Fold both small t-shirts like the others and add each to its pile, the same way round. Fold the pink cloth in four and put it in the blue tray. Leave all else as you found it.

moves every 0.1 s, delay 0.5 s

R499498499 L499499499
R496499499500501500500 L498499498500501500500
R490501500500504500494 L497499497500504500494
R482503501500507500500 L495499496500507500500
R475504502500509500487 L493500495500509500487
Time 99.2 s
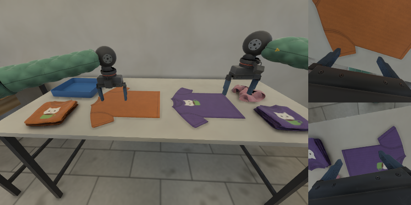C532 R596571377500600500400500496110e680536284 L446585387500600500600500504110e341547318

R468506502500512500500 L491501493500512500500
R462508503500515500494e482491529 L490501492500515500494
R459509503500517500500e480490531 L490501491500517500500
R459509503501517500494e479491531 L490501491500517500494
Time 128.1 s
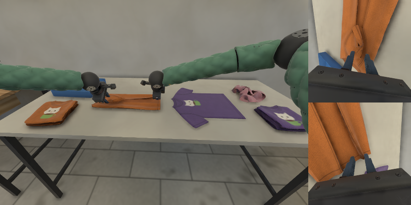C532 R504603427503580560511440579034e612516346 L426600414505581559490559420034e334519300

R500496487497515507500 L518495500495514504500
R501498488496515507500 L521497503494514504500
R501499488496515507500 L524497506494514504500
R501499488497515507500 L526499509494514504500e525501528
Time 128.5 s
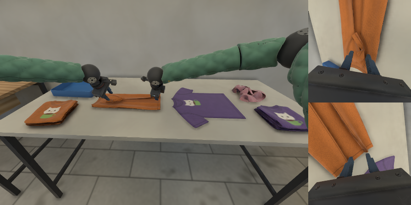C532 R505599421508584554534446577040e613515345 L432594414511585551472552419040e337514302

R500498487497515508500 L528498512494515504500e529501530
R500498488496515508500 L530498514494515504500e532505533
R500499489496515507500 L532499516494515504500e534510535
R499499490497515507500 L533499518494515504500e538510536
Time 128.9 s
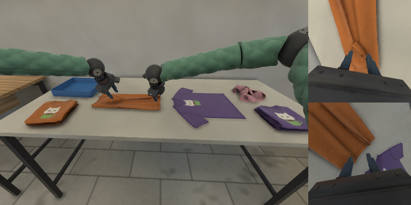C532 R505598416510587549554454571040e613515345 L439593415516590541455544422040e342513307

R499499491497515507500 L533500518495514504500e540510535
R499498492496515507500 L534499518495514503500e542511534
R499498493496515507500 L535499517494514503500e545513534
R499498495497514507500 L535499516494514504500e547515533
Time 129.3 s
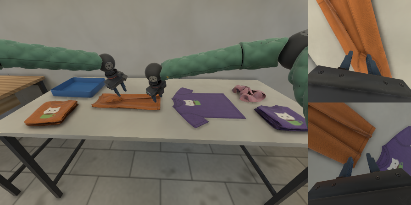C532 R504598411510590541573465558040e614517345 L450593421518594529436533431040e352512317

R499498497497514507500 L533499515495514504500e547515530
R499499497497513506500 L534499513495515504500e548516528
R499501498498510505500 L532500509495515504500e548516526
R498502498498509505500 L531501506494515504500e549516524
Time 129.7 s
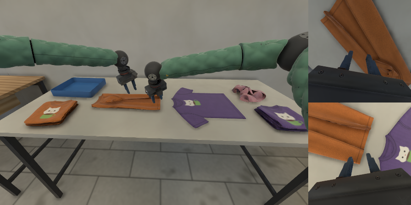C532 R503598407510593534588476541040e614518345 L464593429518597516420524445040e368515330

R499504499498509504500 L529503504494515504500e547517521
R498504499498509504500 L528508503494515504500e547520519
R498505499498509504500 L528513501494515504500e548523518
R499505499498508504500 L523513501496513503500e541522515
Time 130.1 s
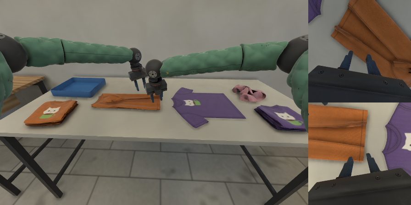C532 R503598405506596527597488520040e615521345 L481594436513599502407513465040e391519344

R499504499498506503500 L519512500496511503500e537521512
R499503499499505502500 L513508500497508502500e531519510
R498502499500503502500 L509505499498505501500e524515507
R498499499500501501500 Le515512505
